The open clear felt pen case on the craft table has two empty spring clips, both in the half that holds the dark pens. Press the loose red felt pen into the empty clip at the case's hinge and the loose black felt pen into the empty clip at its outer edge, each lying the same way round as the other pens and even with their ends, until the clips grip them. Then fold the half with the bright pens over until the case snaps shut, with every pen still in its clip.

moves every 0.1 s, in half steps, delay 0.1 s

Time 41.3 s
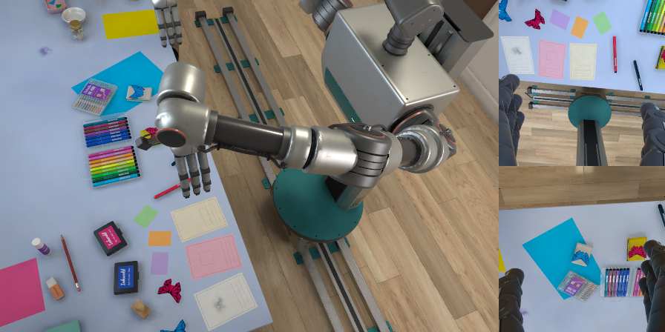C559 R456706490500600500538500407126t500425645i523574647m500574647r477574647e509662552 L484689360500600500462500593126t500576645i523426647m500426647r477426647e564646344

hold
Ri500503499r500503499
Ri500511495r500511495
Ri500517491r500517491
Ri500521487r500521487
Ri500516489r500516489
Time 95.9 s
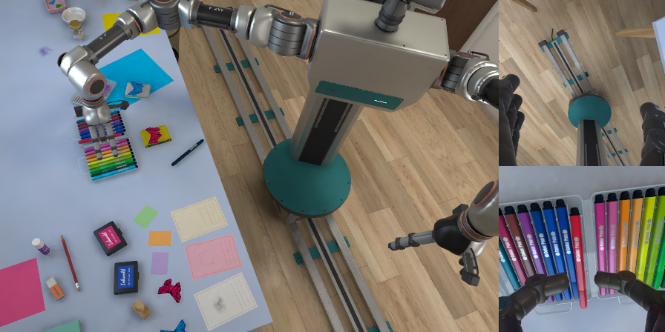C559 R408771430496600494537495407024t500478629i523603629m500520630r477601631e457701502 L615689314500600500402500518126t500576645i523426647m500426647r477426647e672646372

R489524495
R493522496
R497518498
R498512499
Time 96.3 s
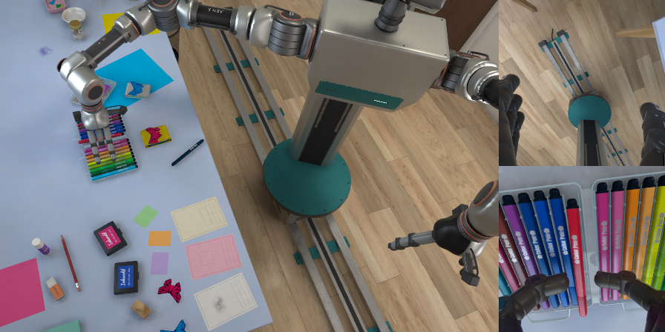C559 R406775429496600493537495407024t500478629i523603629m500520630r477601630e456700499 L615689314500600500402500518126t500576645i523426647m500426647r477426647e672646372

R500508500
hold
R500502500
hold
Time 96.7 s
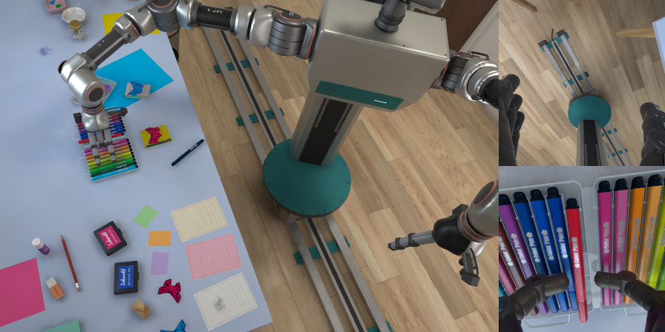C559 R406777429496600493537495407024t500478629i523603629m500520630r477601630e456700499 L615689314500600500402500518126t500576645i523426647m500426647r477426647e672646372

hold
Rt500503500m500497500
Rt500505500m500495500
hold
Rt500504500m500495500
Rt500503500m500495500
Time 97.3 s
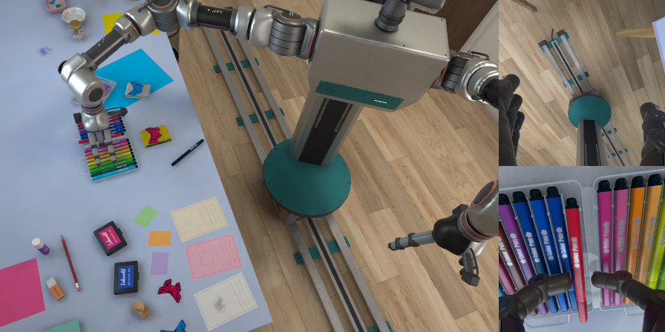C559 R406777429496600493537495407017t500482629i523603629m500516630r477601630e456700499 L615689314500600500402500518126t500576645i523426647m500426647r477426647e672646372

Rt500503500m500495500
Rt500504499m500495500
Rt500504499m500495500
Rt500504500m500495500
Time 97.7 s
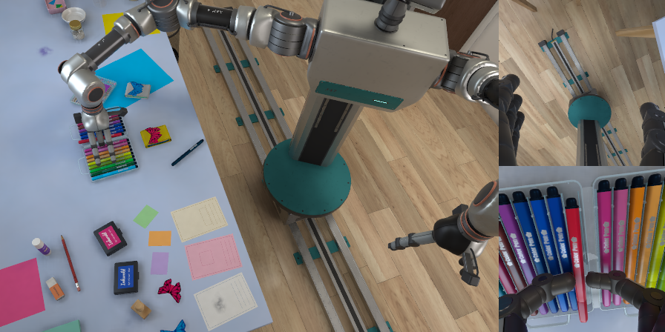C559 R406777429496600493537495407008t500485629i523603629m500511631r477601630e456700499 L615689314500600500402500518126t500576645i523426647m500426647r477426647e672646372

Rt500499500m500499500r500501499
Rt500501498i500499501m500496497r500499500
Rt500502498i500496504r500497502
Rt500503498i500494505m500495497r500496503
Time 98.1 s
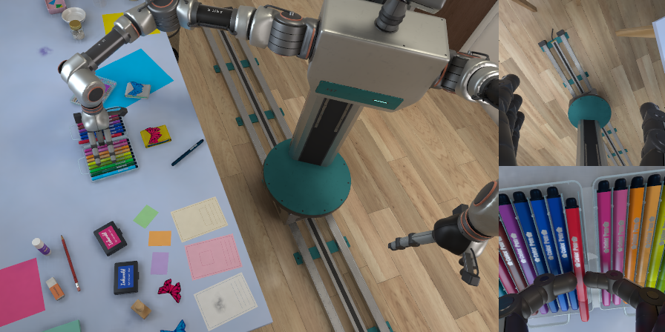C559 R406777429495600493537495407005t500486629i523603629m500509631r477600631e456700499 L615689314500600500402500518126t500576645i523426647m500426647r477426647e672646372

Ri500494505r500498502
Ri500495504
Ri500495504r500501499
hold
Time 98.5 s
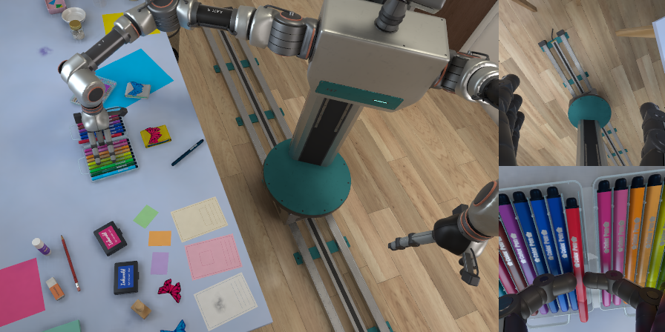C559 R406777429495600493537495407005t500486629i523596635m500508630r477593637e456700499 L615689314500600500402500518126t500576645i523426647m500426647r477426647e672646372

hold
Ri500499500m500496498r500502499
hold
hold
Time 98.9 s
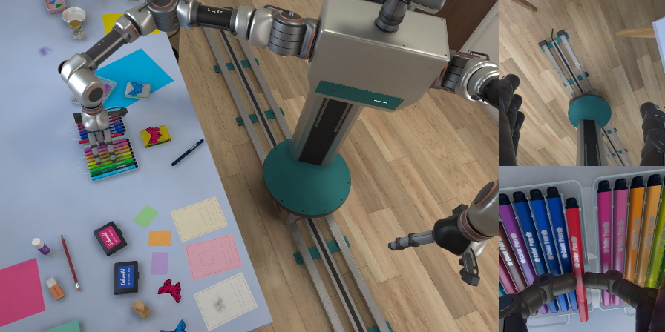C559 R406777429496600493537495407005t500486629i523593637m500508630r477591639e456700499 L615689314500600500402500518126t500576645i523426647m500426647r477426647e672646372

Ri500495503
Ri500493504
hold
hold
